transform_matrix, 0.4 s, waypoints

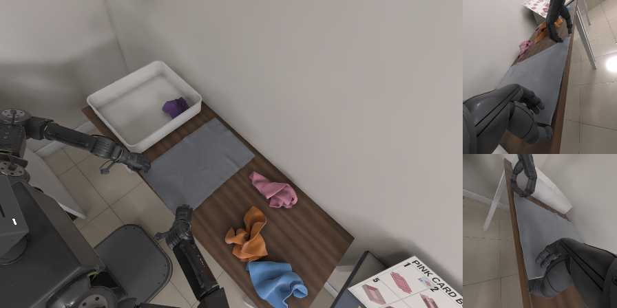R 381 -114 823, 1 1 -100, 71 71 2, 31, tips 12 17 104, 18 61 105, 3 61 105, -11 62 102, -23 64 92. L 387 167 824, 1 -2 -100, -70 71 -2, 31, tips 12 -18 104, 18 -62 105, 3 -61 105, -11 -62 102, -23 -63 92. Base. Camera 290 -314 1828, 40 24 -89, 69 -71 13
right matrix: -0.706 0.708 0.014 0.381 0.708 0.706 0.014 -0.114 0.000 0.020 -1.000 0.823; gripper: 0.031; thumb: 0.012 0.017 0.104; index: 0.018 0.061 0.105; middle: 0.003 0.061 0.105; ring: -0.011 0.062 0.102; little: -0.023 0.064 0.092
left matrix: -0.710 -0.704 0.014 0.387 -0.704 0.710 -0.017 0.167 0.002 -0.022 -1.000 0.824; gripper: 0.031; thumb: 0.012 -0.018 0.104; index: 0.018 -0.062 0.105; middle: 0.003 -0.061 0.105; ring: -0.011 -0.062 0.102; little: -0.023 -0.063 0.092
base: 0.000 0.000 0.000

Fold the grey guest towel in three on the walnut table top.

right matrix: -0.707 0.707 0.012 0.381 0.707 0.707 0.014 -0.114 0.001 0.018 -1.000 0.811; gripper: 0.030; index: 0.018 0.062 0.105
left matrix: -0.710 -0.704 0.014 0.387 -0.704 0.710 -0.017 0.167 0.002 -0.021 -1.000 0.812; gripper: 0.030; thumb: 0.012 -0.017 0.104; index: 0.018 -0.061 0.105; little: -0.023 -0.062 0.092
